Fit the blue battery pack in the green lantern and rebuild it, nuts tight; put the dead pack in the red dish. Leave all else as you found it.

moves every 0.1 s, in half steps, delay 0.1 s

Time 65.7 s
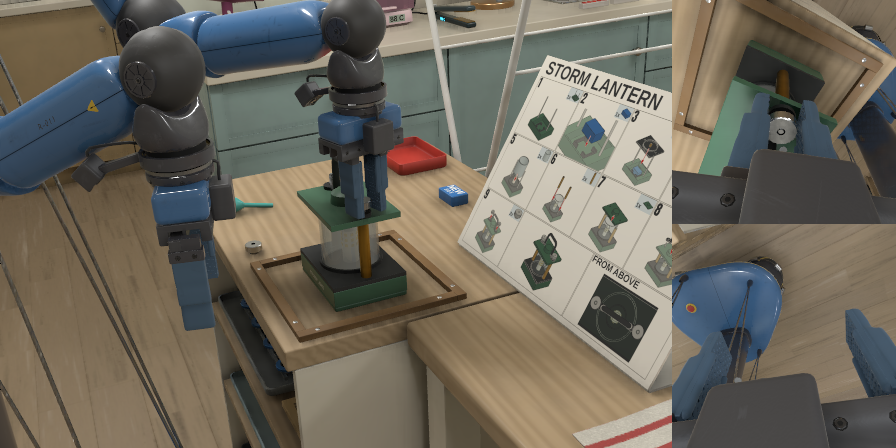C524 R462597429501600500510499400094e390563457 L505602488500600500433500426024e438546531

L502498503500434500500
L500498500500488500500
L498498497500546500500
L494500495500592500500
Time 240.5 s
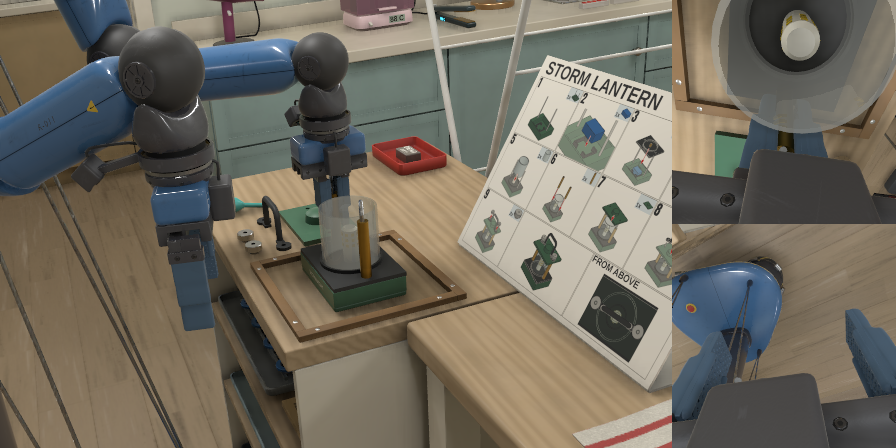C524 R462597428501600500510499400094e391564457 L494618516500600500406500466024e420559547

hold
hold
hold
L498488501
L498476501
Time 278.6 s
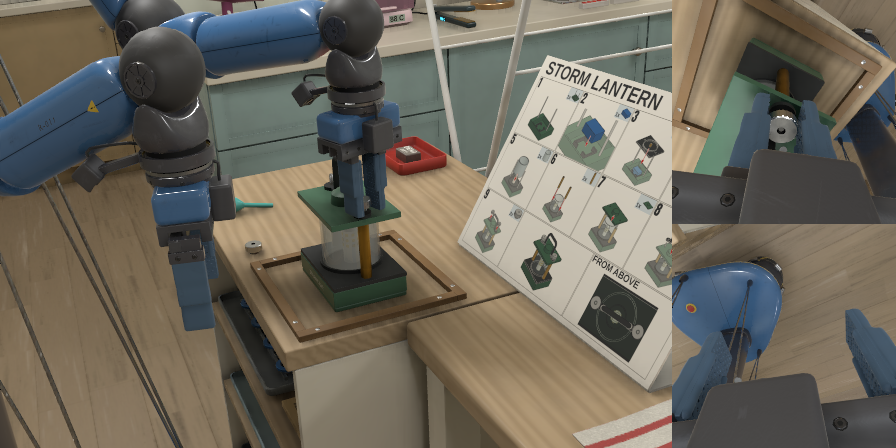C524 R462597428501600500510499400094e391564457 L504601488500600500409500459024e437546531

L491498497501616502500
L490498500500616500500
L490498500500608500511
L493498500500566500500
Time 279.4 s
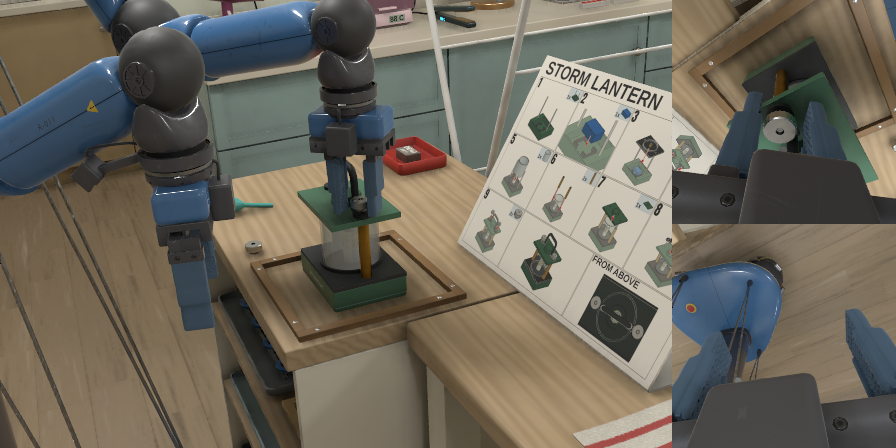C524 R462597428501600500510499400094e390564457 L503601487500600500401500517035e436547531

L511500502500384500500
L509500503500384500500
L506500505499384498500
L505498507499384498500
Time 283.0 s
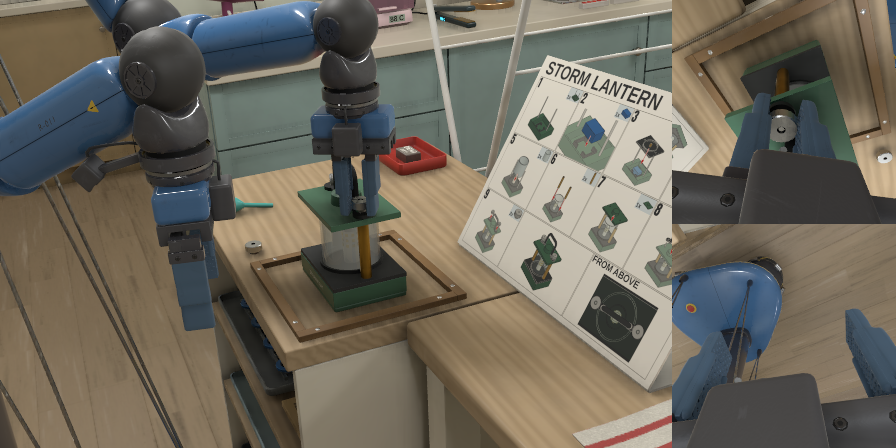C524 R462597428501600500510499400094e391564457 L503601488500600500409500542023e435547531

L496500498500514500500
L501500497500454500500
L504500495500408500500
L508498497500388500500
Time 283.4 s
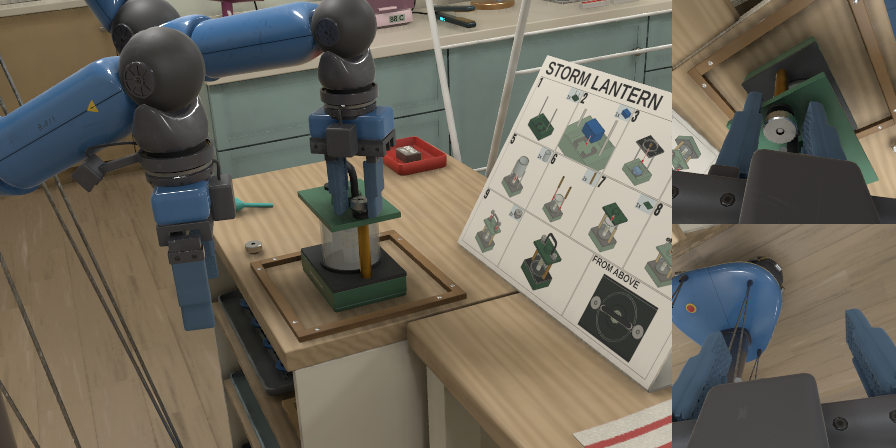C524 R462597428501600500510499400094e390564457 L503601487500600500401500517035e436547531

L508498502500384500500
L508500504500384500500
L509500506500384500500
L507498507499384498500
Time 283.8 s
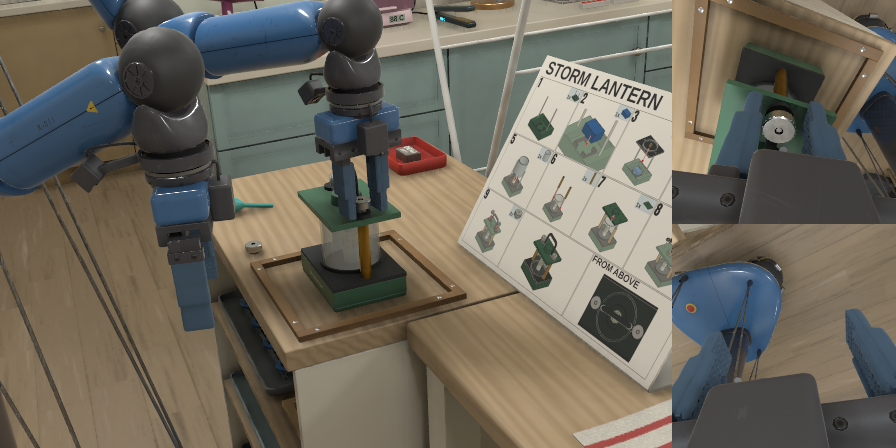C524 R462597428501600500510499400094e390564457 L505601488500600501425500434035e437546530

L505498507499392498480
L501500504500434500500
L500500500500486500500
L498500497500546500500
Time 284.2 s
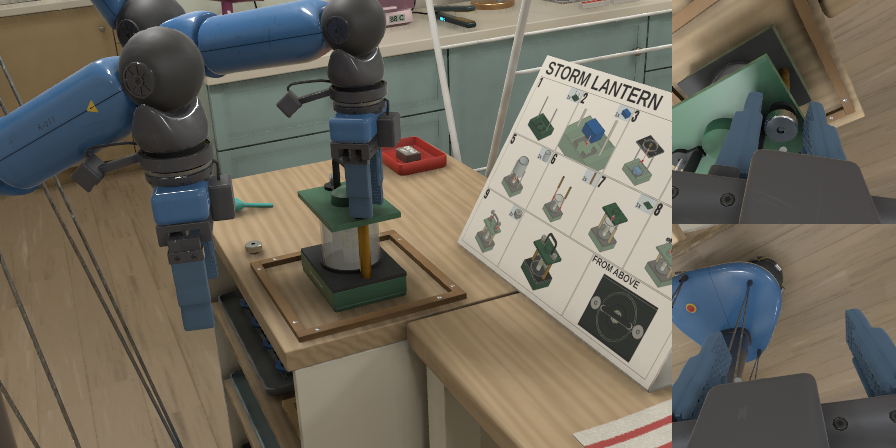C524 R462597428501600500510499400094e391564457 L505601489500600500465501406032e437546531

L495500493500594500500
L493500493500612500500
L491500494500616500500
L489500495501616502500
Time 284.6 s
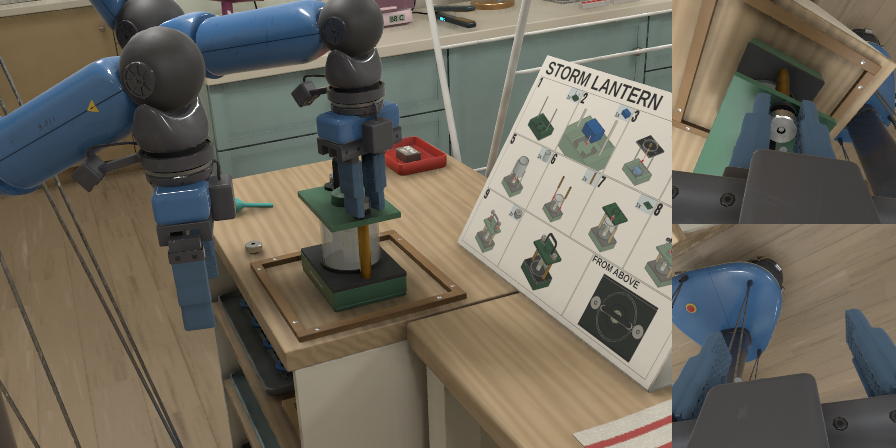C524 R462597429501600500510499400094e391564457 L504601487500600500409500459023e437546531

L491500497501616502500
L490500500500616500500
L490500500500608500500
L493500500500566500490
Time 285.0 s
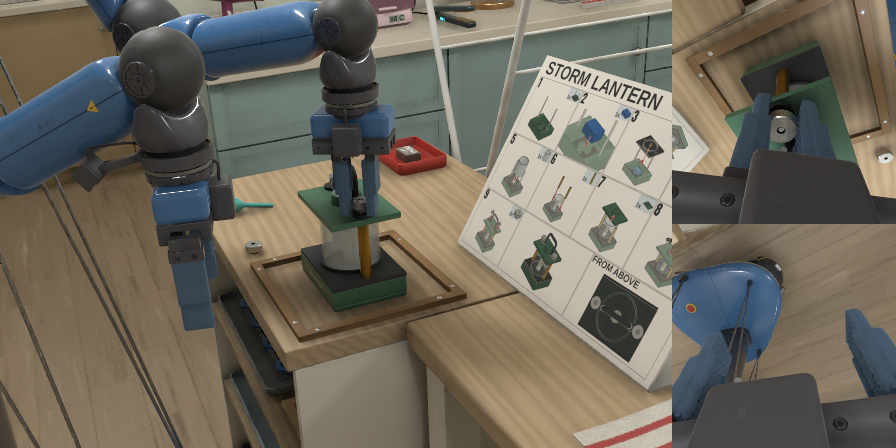C524 R462597428501600500510499400094e391564457 L502601487500600500410500543023e435547531

L497500499500522500500
hold
hold
hold
hold
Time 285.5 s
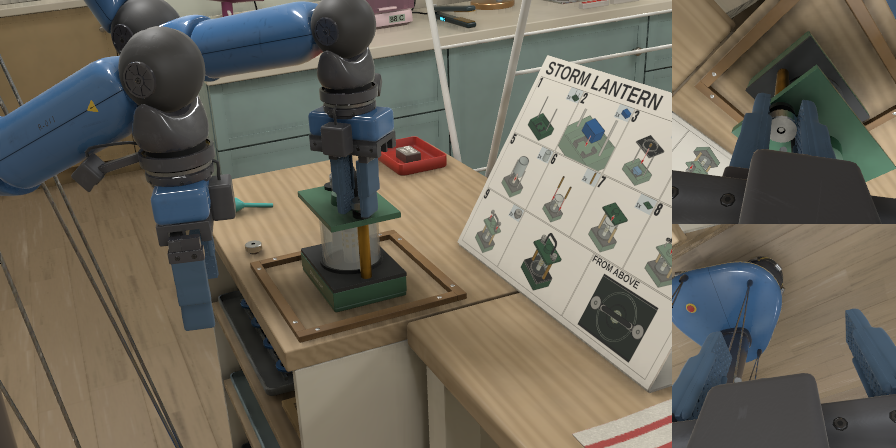C524 R462597428501600500510499400094e391564457 L502601488500600500414500552023e435547531

L497500499500498500512
L499500498500490500500
L501500497500450500500
L505500497500406500500
L505500497500388500500
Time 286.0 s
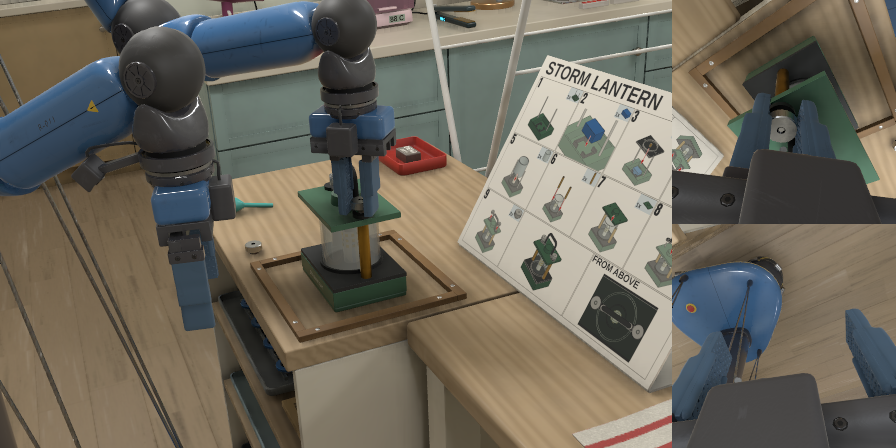C524 R462597428501600500510499400094e391564457 L503601487500600500404500528027e435547531

L507498500500384500500
L509498503500384500500
L508500504500382500500
L506500505499384498500
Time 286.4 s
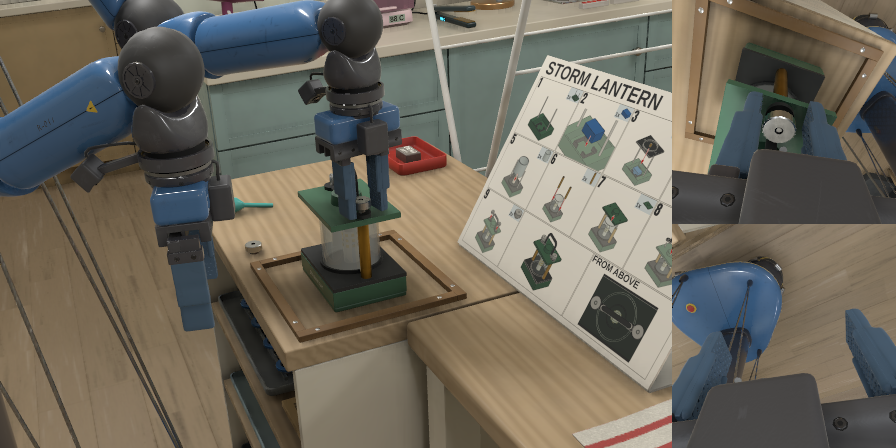C524 R462597428501600500510499400094e390564457 L504601487500600501425500434035e437546530

L505498507499394498480
L502498506500434500500
L499500503500486500500
L498500497500546500500
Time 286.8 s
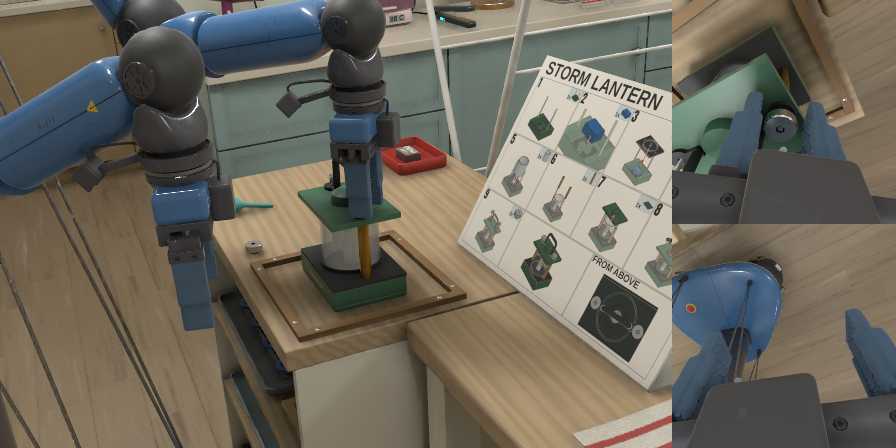C524 R462597428501600500510499400094e391564457 L505601489500600500466500406035e437546531

L495500493500592500500
L494500492500612500500
L493500493501616502500
L491500494501618502500
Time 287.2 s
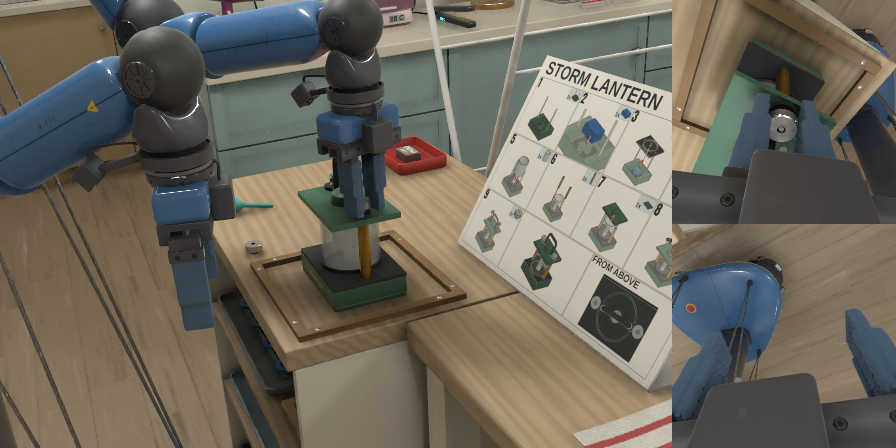C524 R462597429501600499510499400094e391564457 L504601488500600500409500458023e437546530

L489500495500618500500
L489500498500616500500
L490500500500608500511
L493500500501568502500
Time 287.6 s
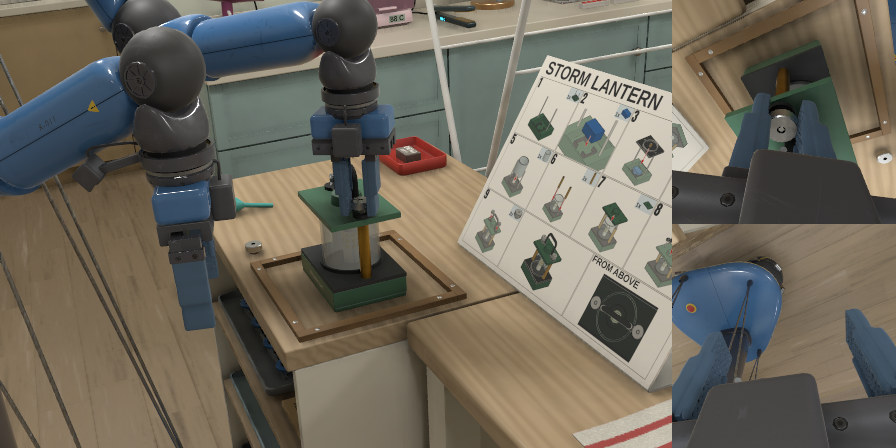C524 R462597429501600500510499400094e391564457 L503601488501600500409501542023e435547531

L496500498499516503500
L501500497498456501500
L505500497500408500500
L509498499500388500500
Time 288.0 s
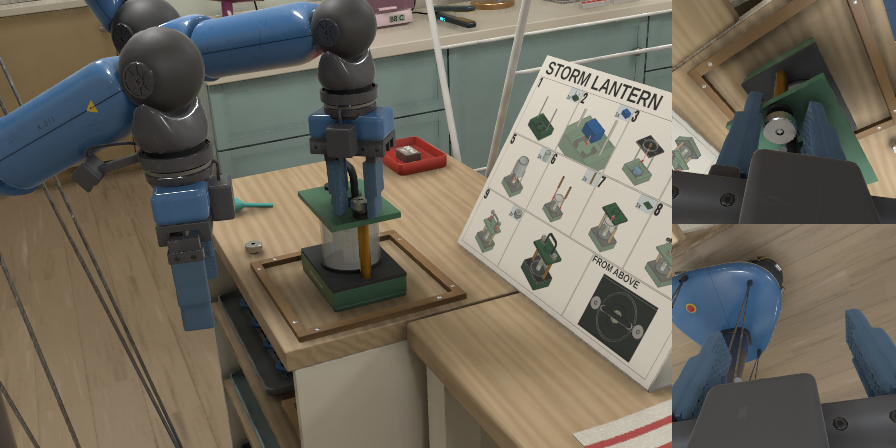C524 R462597428501600500510499400094e390564457 L503602487500600500401500517034e436547531

L508498502500384500500
L508500504500384500500
L508500504499384498500
L506500505499384498500
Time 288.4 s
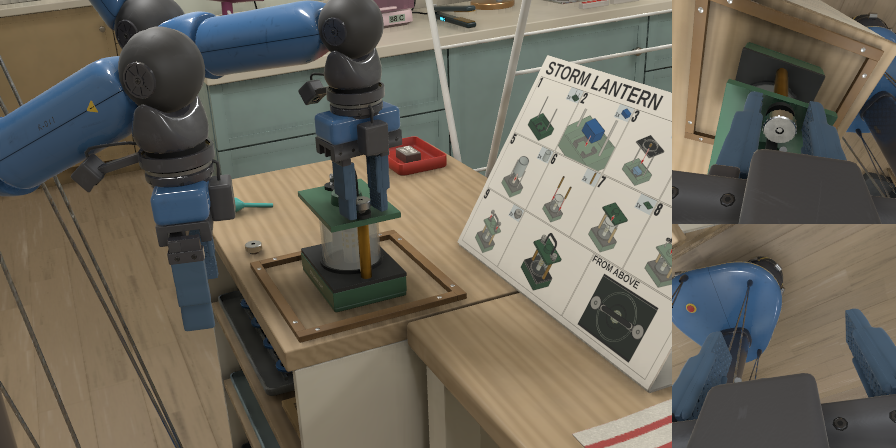C524 R462597428501600500510499400094e390564457 L505601488500600500425500434034e437546530

L505500507500392500481
L501500504500434500500
L500498500500486500500
L498498497500546500500
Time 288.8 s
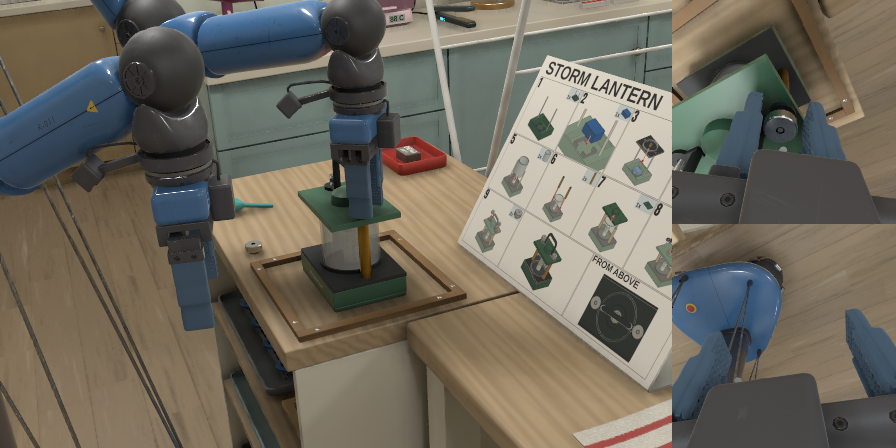C524 R462597428501600500510499400094e391564457 L505601488500600500465500406029e437546531

L495500493500594500500
L493500493500612500500
L491500494500616500500
L489500495501616502500
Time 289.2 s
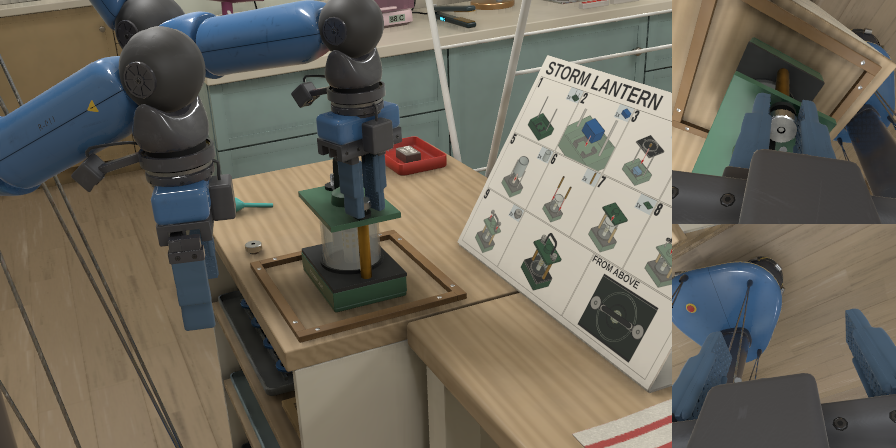C524 R462597429501600500510499400094e391564457 L504601487500600500409500459023e437546531

L489500498501616502490
L490500500500616500500
L490500500500608500512
L493500500500566500500
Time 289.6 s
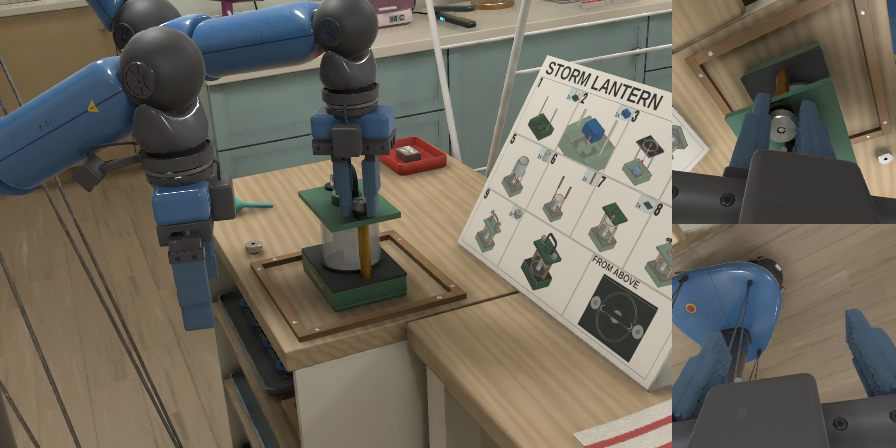C524 R462597428501600500510499400094e391564457 L503601487500600500409500543023e435547531

L496500498500514500500
L501500497500454500500
L506498498500406500500
L509498499500388500500
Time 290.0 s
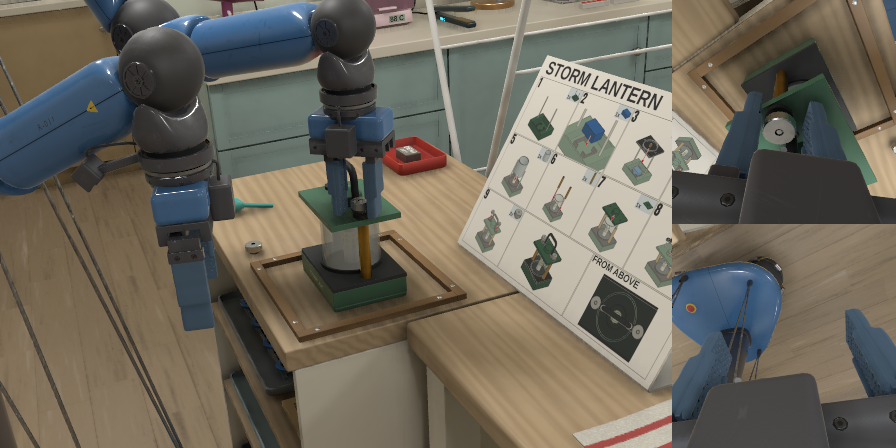C524 R462597428501600500510499400094e390564457 L503601487500600500401500517035e436547531

L508500502500384500500
L508500504500384500500
L509500506500384500500
L506500505500384500500
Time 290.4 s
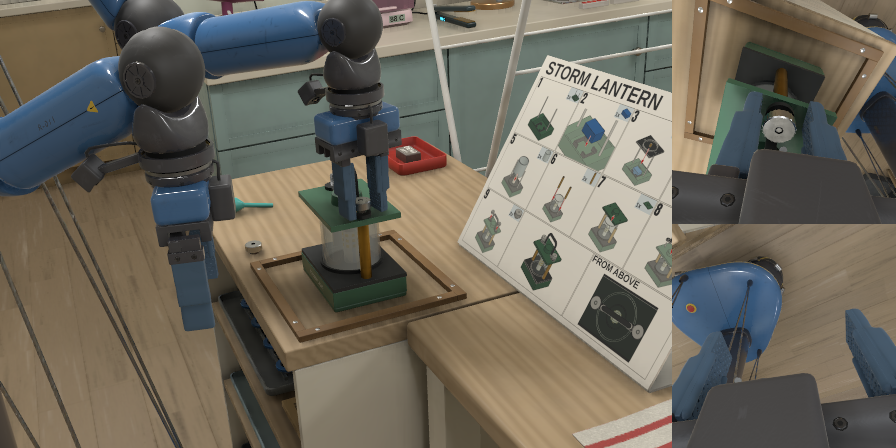C524 R462597428501600500510499400094e390564457 L505602488500600500425500434035e437546530

L505498507499392498480
L502498503499434498500
L498500501500488500500
L496500498500548500500
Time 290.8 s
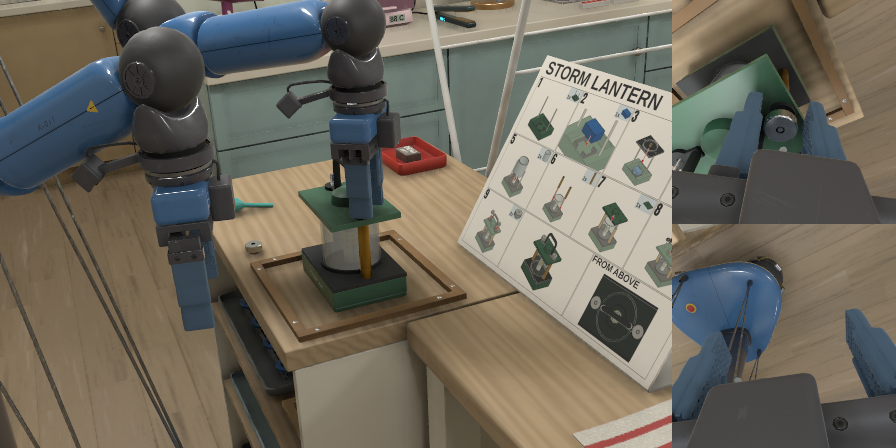C524 R462597428501600500510499400094e391564457 L505601489500600500465500406024e437546531

L495500493500592500500
L494500492501610502500
L493500493501616502500
L491500494500616500500
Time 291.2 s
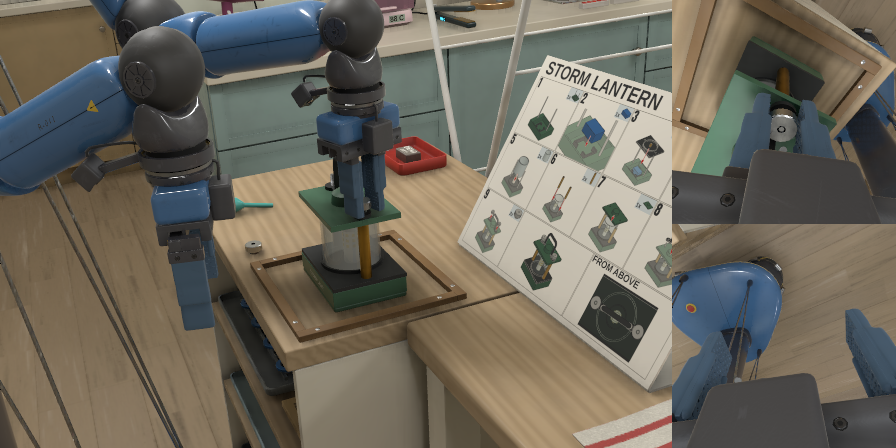C524 R462597429501600499510499400094e391564457 L504601488500600500414500449023e437546530

L491500497500616500500
L489500498500616500490
L490500500500608500512
L492500498500566500500
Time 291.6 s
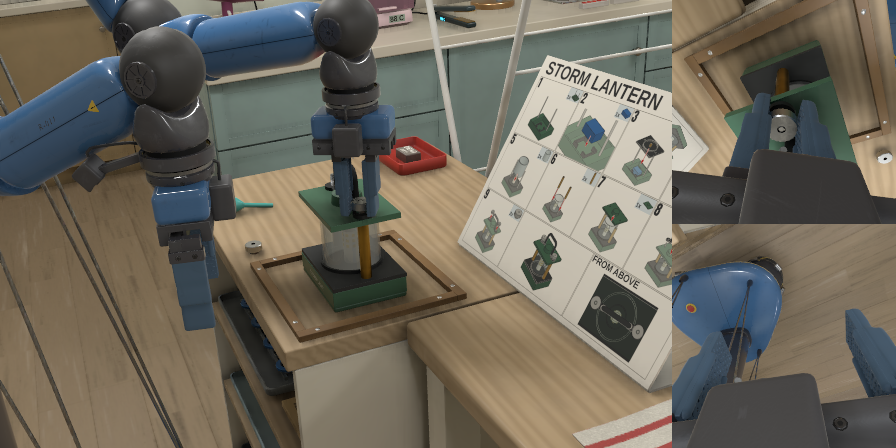C524 R462597429501600500510499400094e391564457 L503602488500600500409500542023e435547531

L496500498500514500500
L499500496500456500500
L505498497500408500500
L509498499500388500500
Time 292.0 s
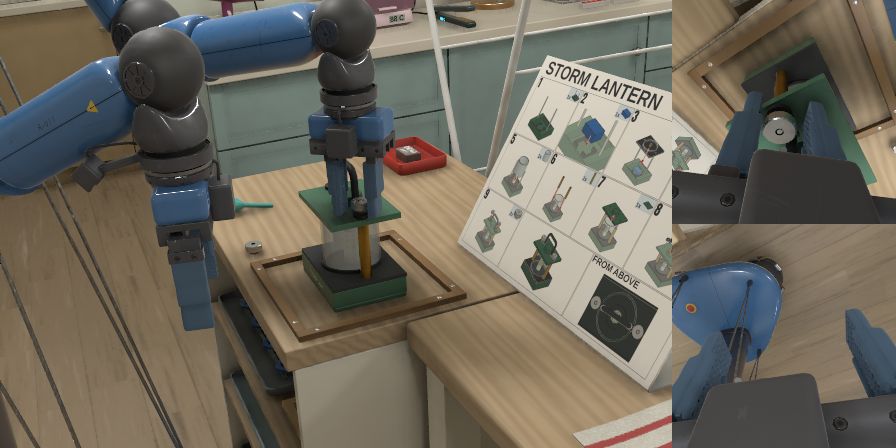C524 R462597428501600500510499400094e390564457 L503601487500600500401500517035e436547530

L508500502500384500500
L508500504500384500500
L509500506499384498500
L507500507499384498500
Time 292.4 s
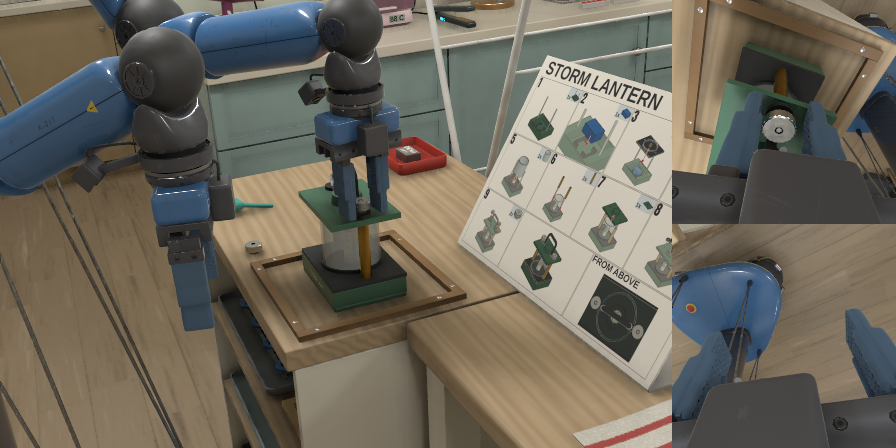C524 R462597428501600500510499400094e390564457 L505602487500600500425500434035e437546530

L503500508500392500480
L501498504500434500500
L500498500500488500500
L498500497500546500500
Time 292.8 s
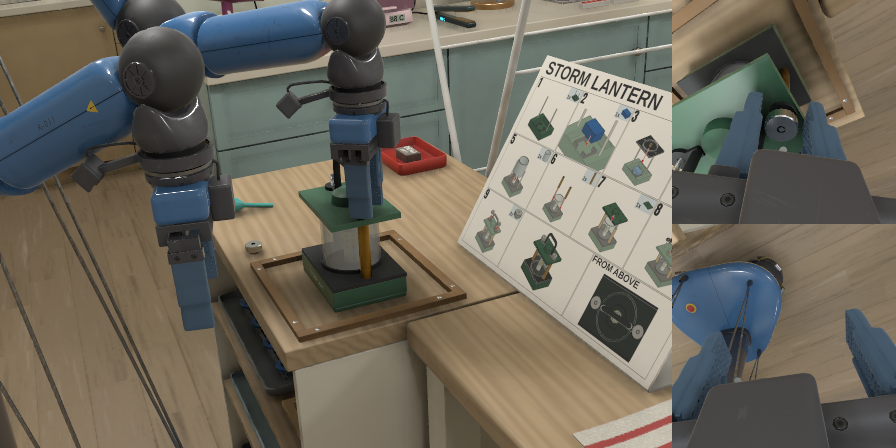C524 R462597428501600500510499400094e391564457 L505601489500600500465501406035e437546531

L495500493500592500500
L493500493500612500500
L491500494500616500500
L489500495501616502500
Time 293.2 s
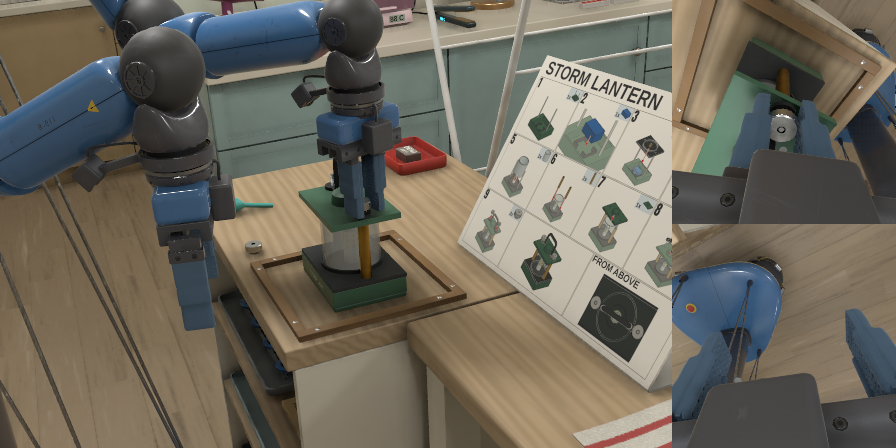C524 R462597429501600500510499400094e391564457 L504602487500600500409500459023e437546531

L491500497501616502490
L489500498500616500500
L490500500500608500500
L493500500501566502500
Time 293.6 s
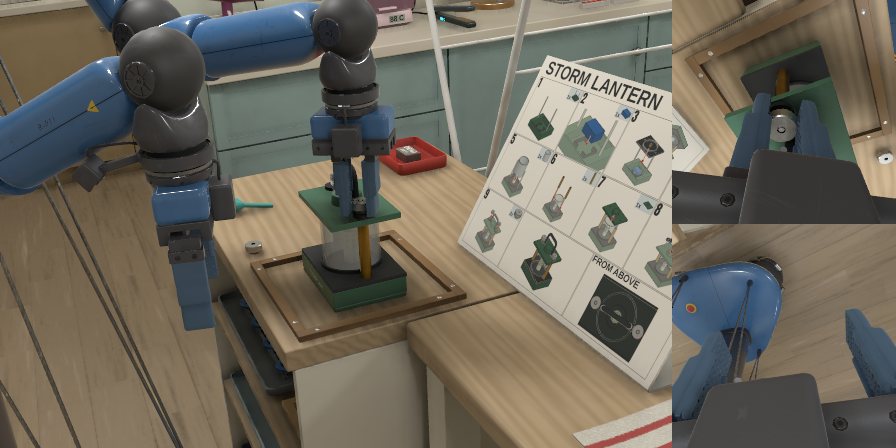C524 R462597429501600500510499400094e391564457 L503602487501600500409500543023e435547531

L494500499500522500500
L496500498500504500500
hold
L499498498
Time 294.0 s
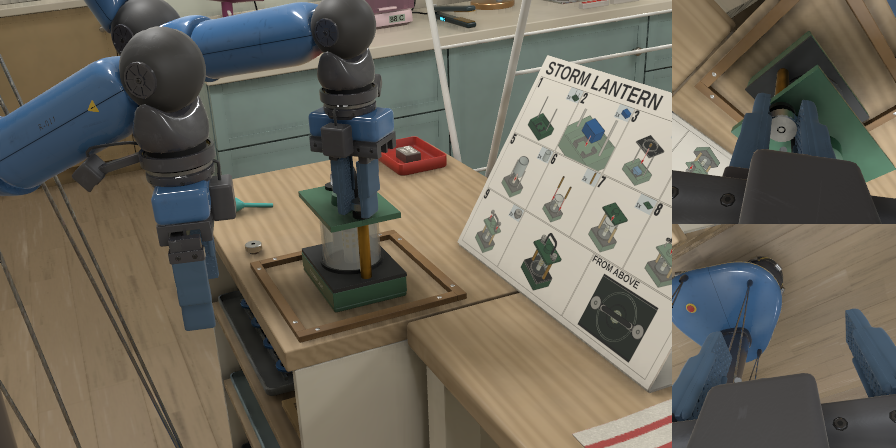C524 R462597429501600500510499400094e391564457 L502602488500600500414500552023e435547531

hold
hold
hold
L500500500500500500500
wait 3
L499500498500500500512
L497500499500498500500
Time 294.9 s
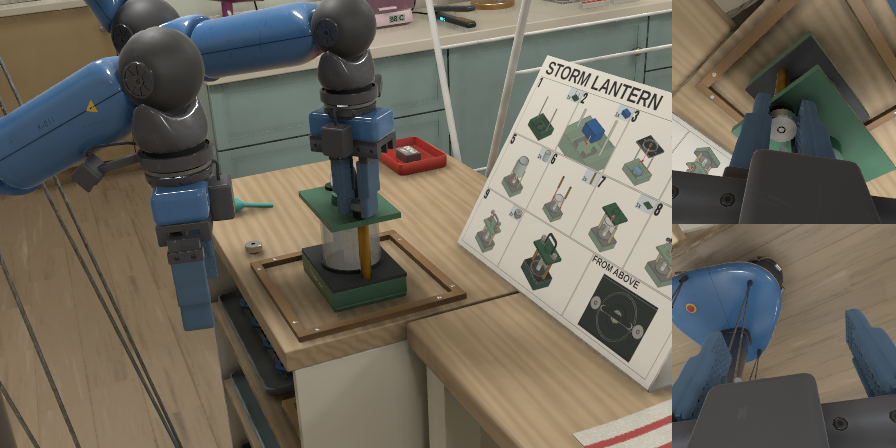C524 R462597428501600500510499400094e390564457 L502602488500600500415500552023e435547531

L496500498500488500500
L501500497500450500500
L505498497500408500500
L509498499500388500500
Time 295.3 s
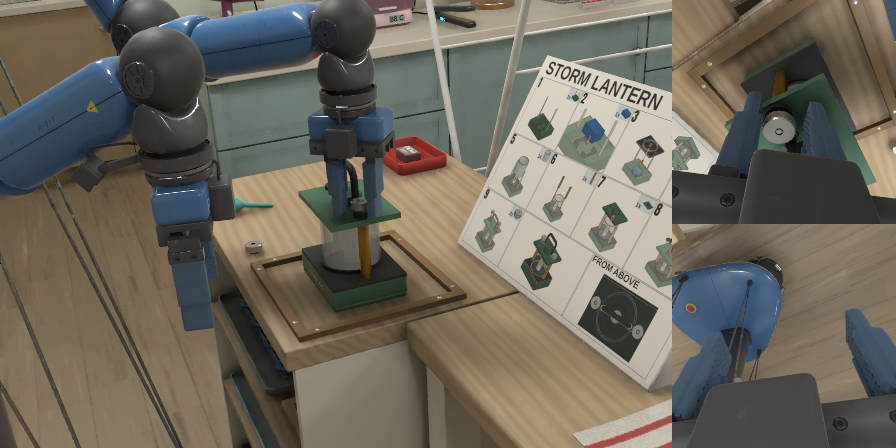C524 R462597428501600500510499400094e390564457 L502602487500600500404500527035e435547531

L510500500500384500500
L508500502500384500500
L508500504500384500500
L505500507499384498500
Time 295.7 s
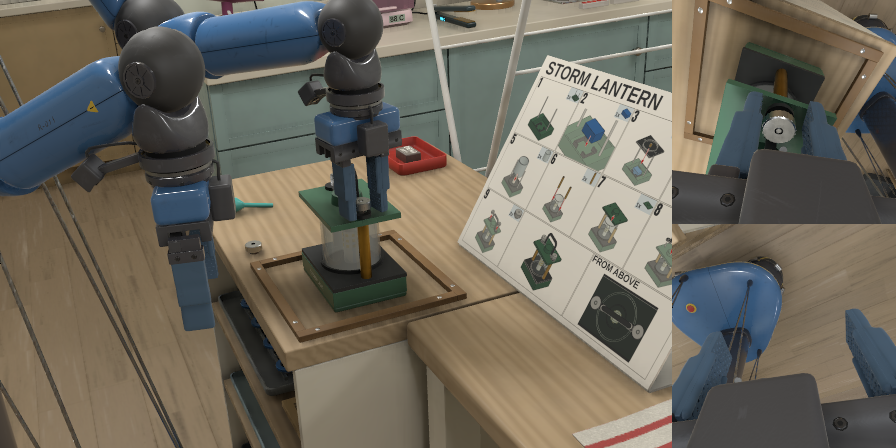C524 R462597428501600500510499400094e391564457 L505602487500600501425500434035e437546530

L505498507499392498480
L502500503500436500500
L500500500500488500500
L498500497500546500500
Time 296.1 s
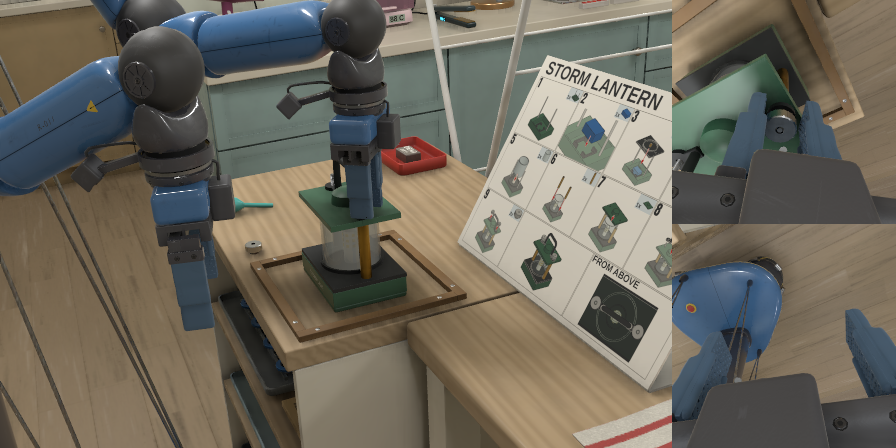C524 R462597429501600500510499400094e391564457 L505602488500600500465501406024e437546531

L494498492500592500500
L493498493500612500500
L491498494500616500500
L489500495501618502500
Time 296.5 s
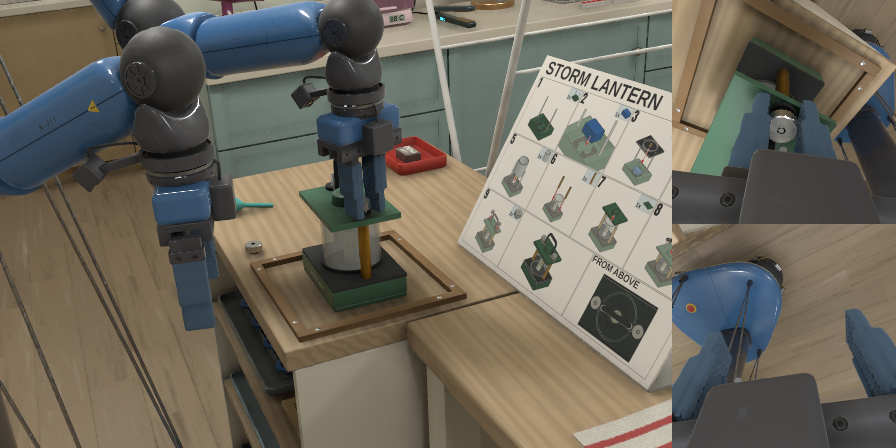C524 R462597428501600500510499400094e391564457 L504602487501600500409500458024e437546530

L488500496501616502500
L489500498500616500500
L488500501500608500511
L492498498500566500500
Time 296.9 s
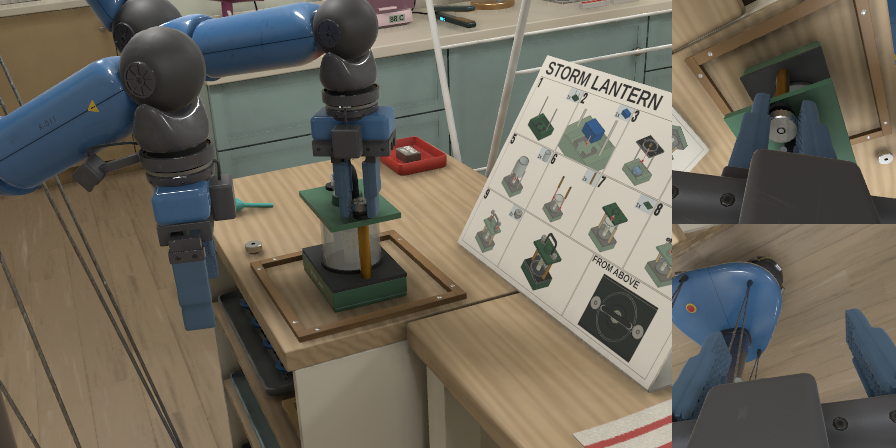C524 R462597429501600500510499400094e391564457 L503602487500600500406500534024e436547531

L496498498500514500500
L499498496500454500500
L503500498500408500500
L507500500498388501500
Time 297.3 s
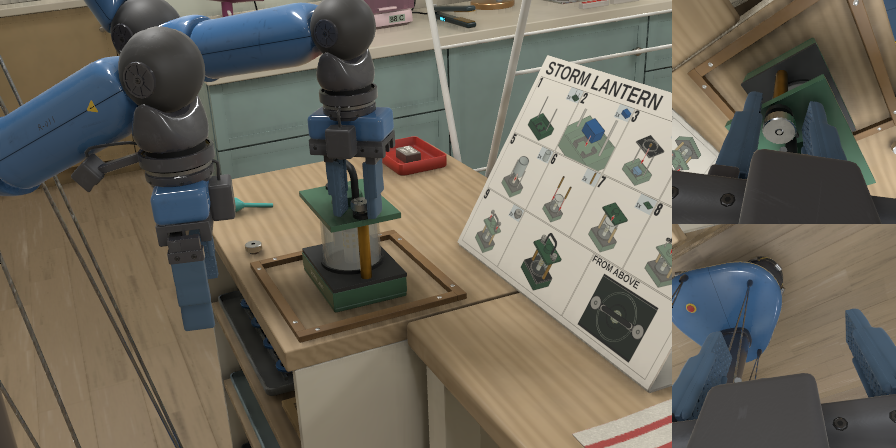C524 R462597428501600500510499400094e390564457 L502602487500600500401500517035e436547530

L510500500498384501500
L509500503500384500500
L508500504500384500500
L505498507500384500500
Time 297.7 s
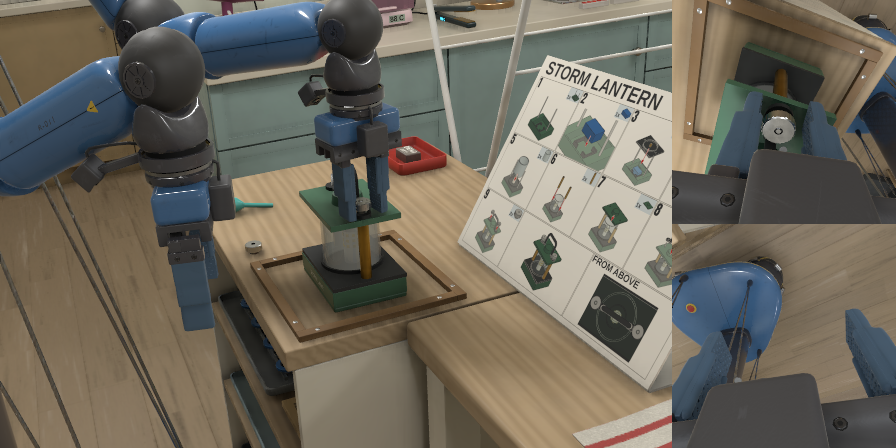C524 R462597428501600500510499400094e390564457 L504602487500600500425500434035e437546530

L505498507500392500480
L503500505499434498500
L500500500500488500500
L496500498500546500500
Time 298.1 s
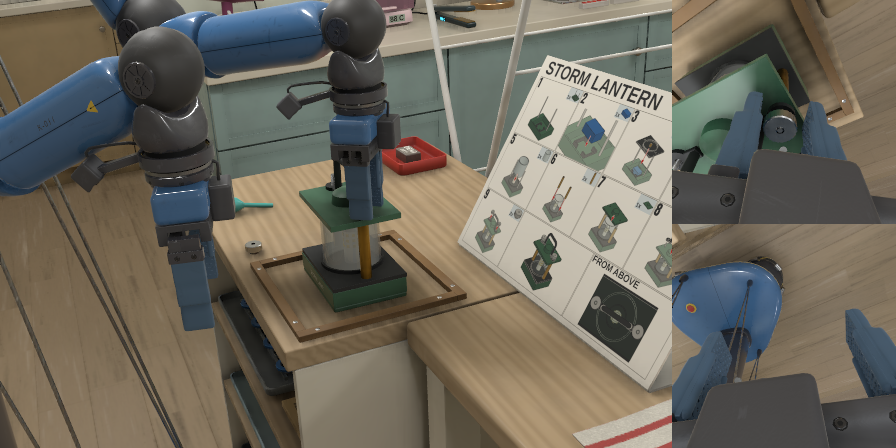C524 R462597428501600500510499400094e391564457 L505602488500600500465500406025e437546531

L494498492500592500500
L493498493500612500500
L491498494500616500500
L489498495500616500500
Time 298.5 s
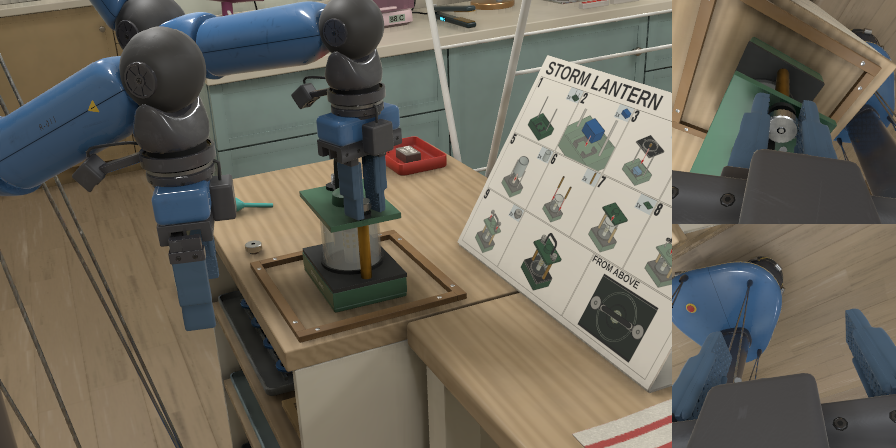C524 R462597428501600500510499400094e391564457 L504602487500600500409500459024e437546530

L488500496501616502500
L489500498501616502500
L488498501500608500511
L492498498500566500500
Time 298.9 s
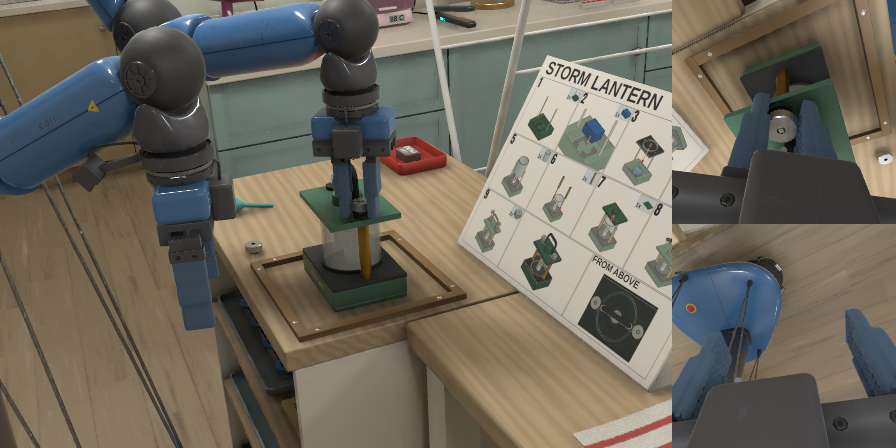C524 R462597429501600500510499400094e391564457 L502602487500600500410500543024e435547531

L497498499500514500500
L501498497500454500500
L504500499500406500500
L509500499500388500500
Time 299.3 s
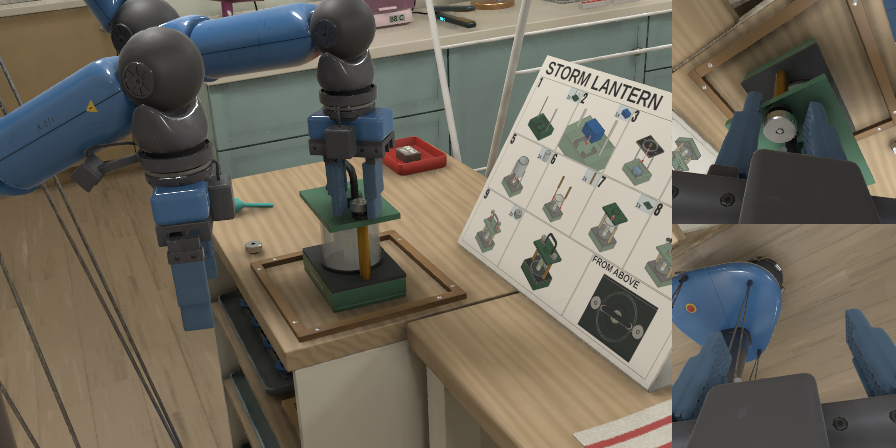C524 R462597428501600500510499400094e390564457 L502602487500600500401500517035e435547531

L510500500500384500500
L509498503500384500500
L506500505500384500500
L505500507500384500500
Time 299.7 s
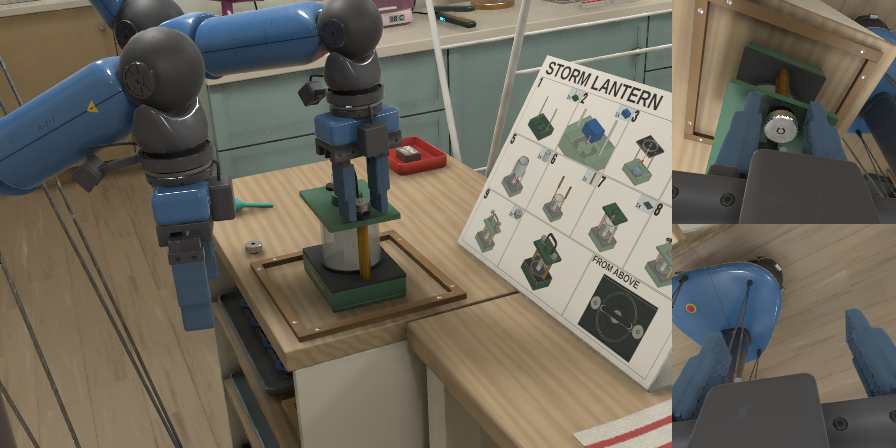C524 R462597428501600500510499400094e390564457 L504602487500600501425500434035e437546530

L505500507499392498480
L502498503499434498500
L498498501500488500500
L498500497500548500500
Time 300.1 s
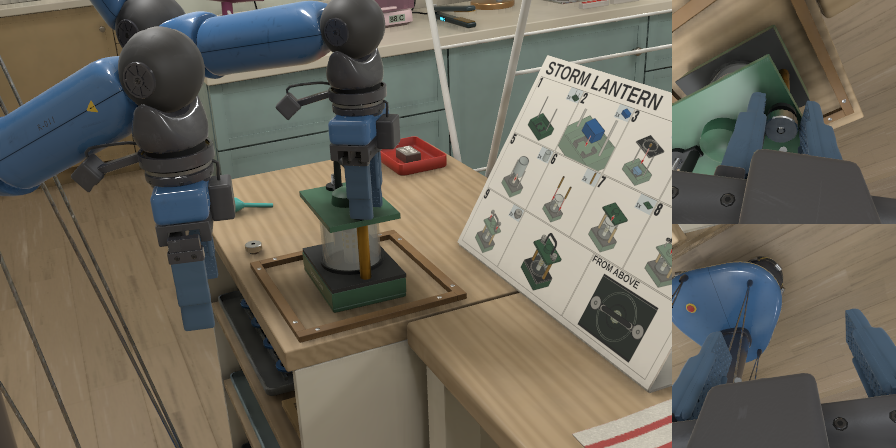C524 R462597428501600500510499400094e391564457 L505602488501600500465500406024e437546531

L495500493501592502500
L494500495501612502500
L492500496500616500500
L491500497500616500500
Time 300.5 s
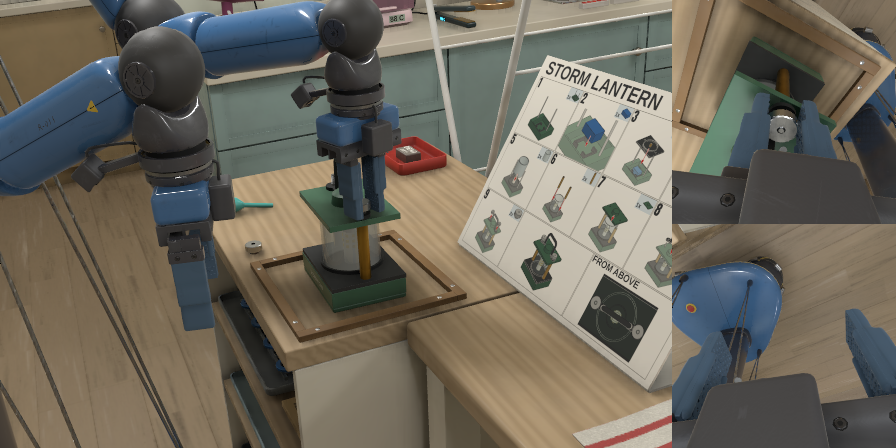C524 R462597428501600500510499400094e391564457 L504602487500600500409501459024e437546530

L490500500500616500500
L490500500501616502500
L491500501501608502500
L494500502500566500500
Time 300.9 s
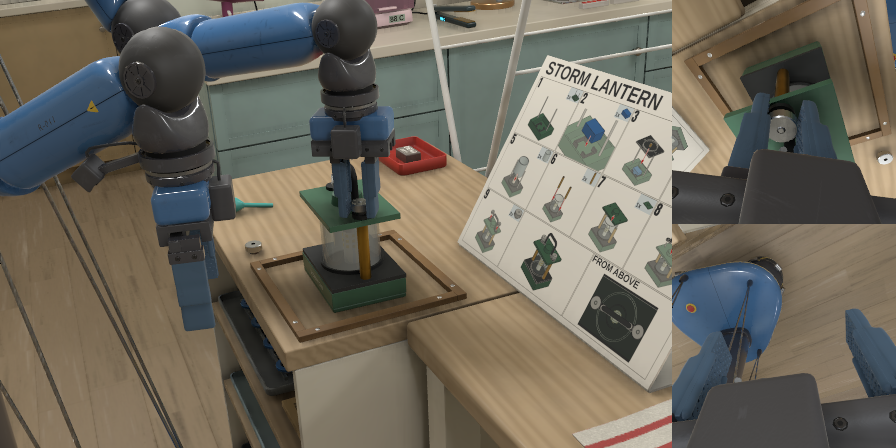C524 R462597428501600500510499400094e391564457 L502602487501600500410500543024e435547531

L496500501500522500500
hold
hold
L497500499500498500511
L497500499500490500500
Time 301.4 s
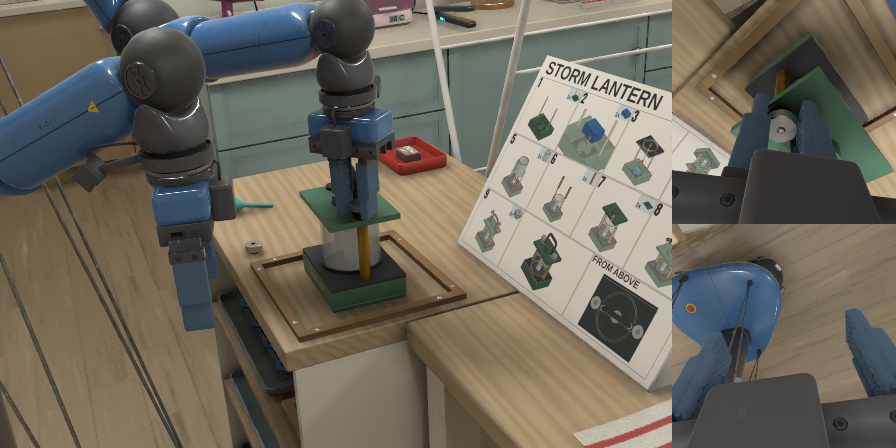C524 R462597428501600500510499400094e391564457 L502602487501600500414500552024e435548531

L502500499500450500500
L505500497500406500500
L508498497500388500500
L509498499500390500500
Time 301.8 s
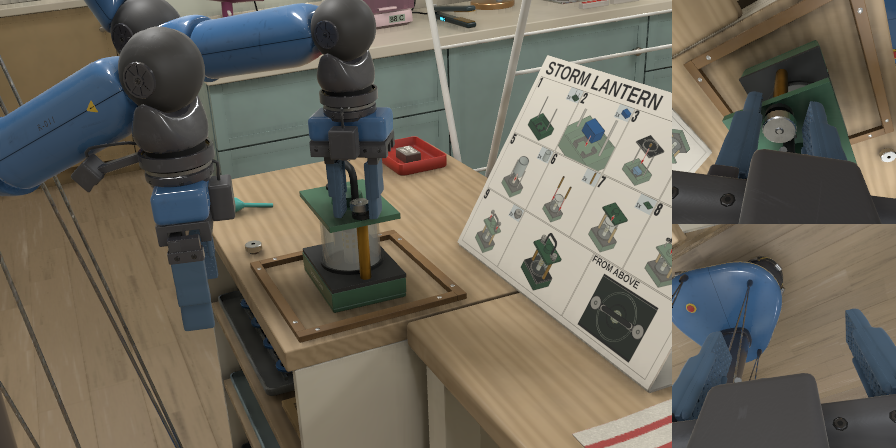C524 R462597428501600500510499400094e390564457 L503602487500600501400500506035e436547530

L507500500499416498500
L504500502499446498500
L502500503498460501500
L501498502498462501500
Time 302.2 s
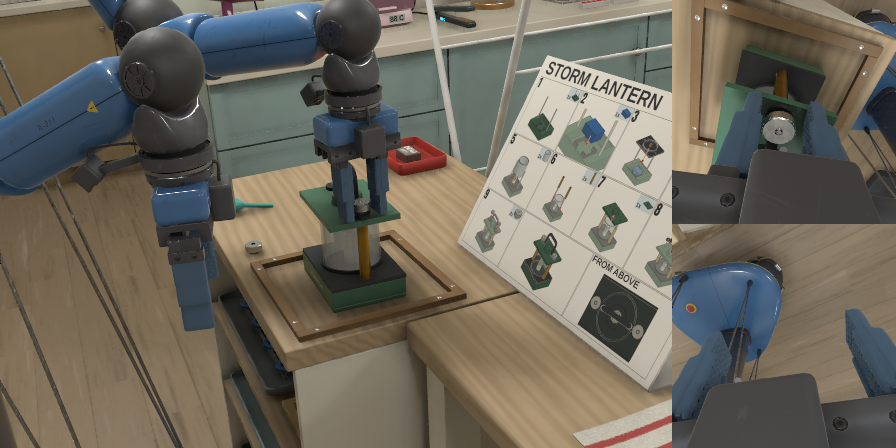C524 R462597428501600500510499400094e390564457 L504602487500600500413501451035e437546530

L501498502500462500500
L501500502500456500500
L503500505500430500500
L505500507500408500480
